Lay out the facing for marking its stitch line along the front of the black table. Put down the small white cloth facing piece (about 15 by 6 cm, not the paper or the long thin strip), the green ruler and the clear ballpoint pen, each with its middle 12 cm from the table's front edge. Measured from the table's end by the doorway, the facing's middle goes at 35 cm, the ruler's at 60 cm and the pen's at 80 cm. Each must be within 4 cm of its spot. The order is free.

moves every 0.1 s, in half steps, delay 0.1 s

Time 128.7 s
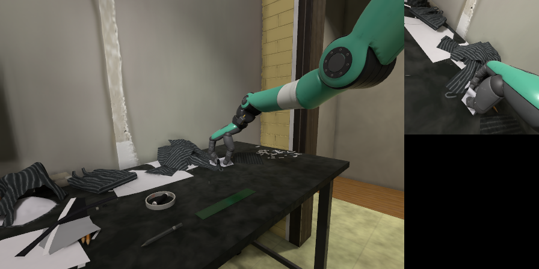C511 R519566455499600501415499553018t522541651i530579653m506581653

R493502504i500498500m500498500
R495502503t500502500
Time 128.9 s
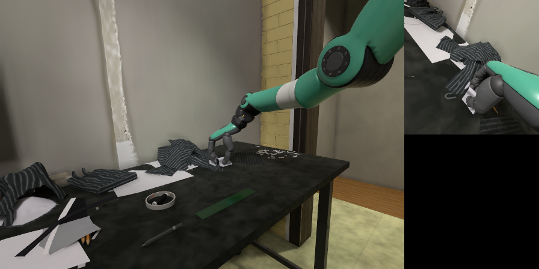C511 R518566456499600501415499553015t522543651i530576653m506580653

R497502502m500499500
R497500502t500502500i500500501m500499500
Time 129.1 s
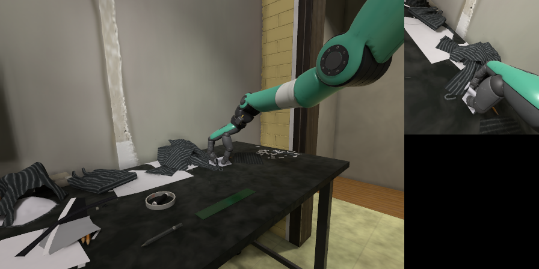C511 R518566456499600501415499553013t522544651i530575652m506579653

Rm500499500
Rt500502500i500499500m500498500
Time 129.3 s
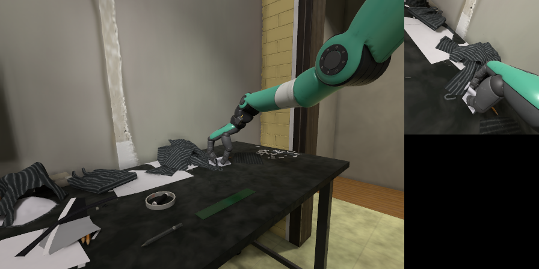C511 R517566456499600501415499553011t523545651i530575653m506578653

R500494500503500501500t500502500i500499500
R501484497504500502500m500498500
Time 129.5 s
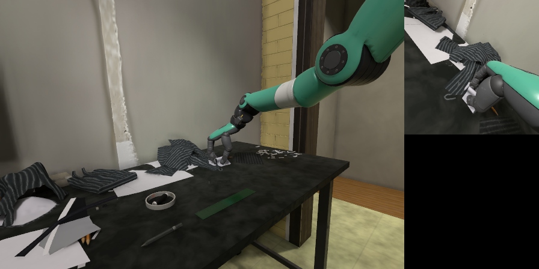C511 R517566456499600501415499553009t523546651i530574653m506577653

R502472496506500503500t500502500i500499500
R507464496509500504500i500498500
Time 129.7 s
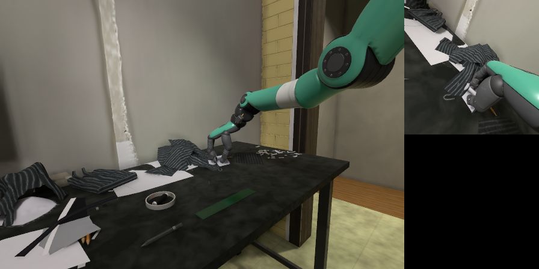C511 R517564456498600503415497552007t523547651i530573653m506576653

R509454495511500507500t499502500m500499500
R508450493511500507500i500498500m500498500
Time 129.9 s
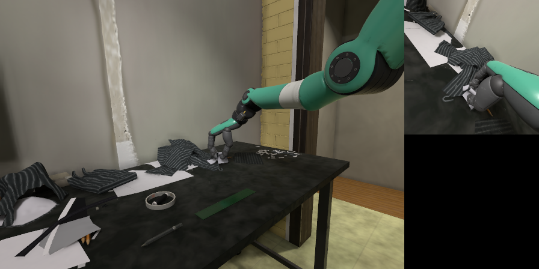C511 R518559456496600507415493552006t523548651i530572653m506575653

R506462494509500504500t500502500
R503476498506500503500i500498500m500498500
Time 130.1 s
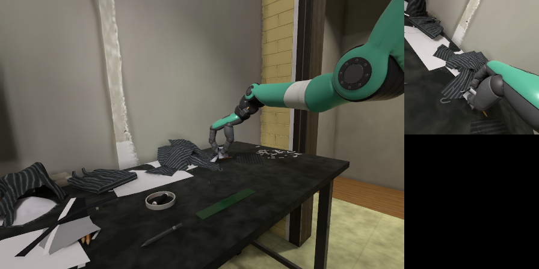C511 R519554455493599511415488552004t522549651i530571653m506574653

R502488499t500502500m500498500
Ri500498500
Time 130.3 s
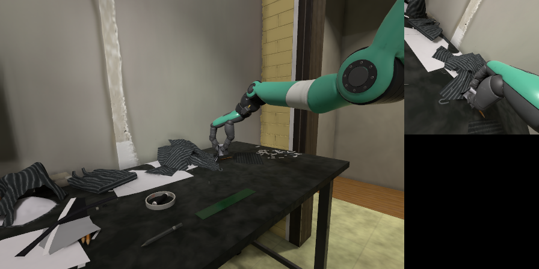C511 R519552455492599513416486552002t522550651i530570653m506573653

Rt500502500m500498500
Rt500502499i500498499
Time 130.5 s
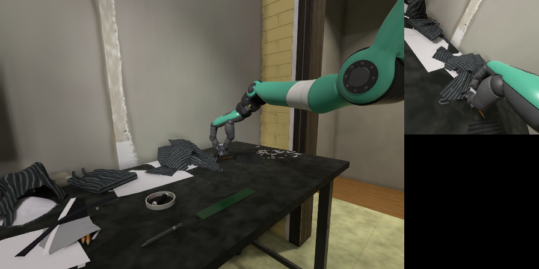C511 R519552455492599513416486552000t522550651i530570653m506572653

Rt500503499i500497499m500498500
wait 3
R508498493503500501500
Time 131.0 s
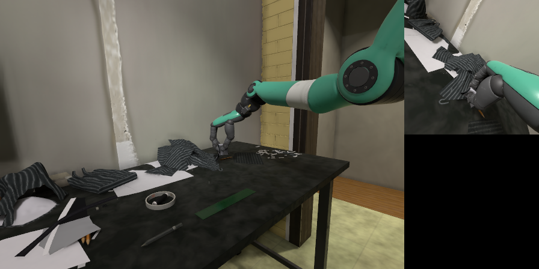C511 R519552455492599513416486552000t522550651i530569653m506570653

R519496482506502503500
R535496465511504507500
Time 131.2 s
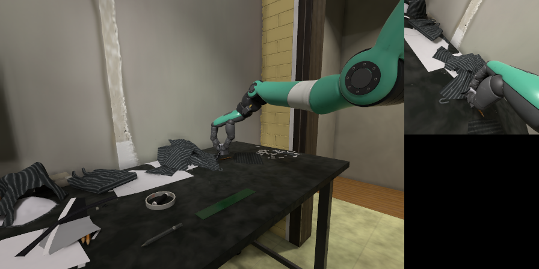C511 R520551454492599515416485552000t522550651i530569653m506570653

R552494451517506509500
R567494437522508510500
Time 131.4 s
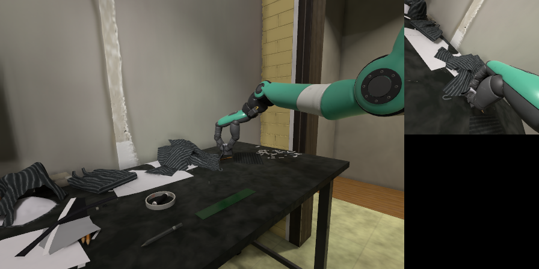C511 R524551450489597520417480552000t522550651i530569653m506570653

R574494429522510510500
R577502427505508504500
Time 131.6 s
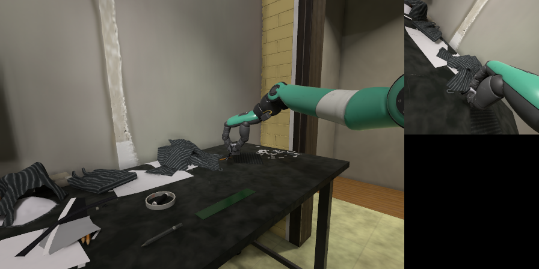C511 R532550443486595529420472553000t522550651i530569653m506570653

R576508432485506495500
R573516438475506489500
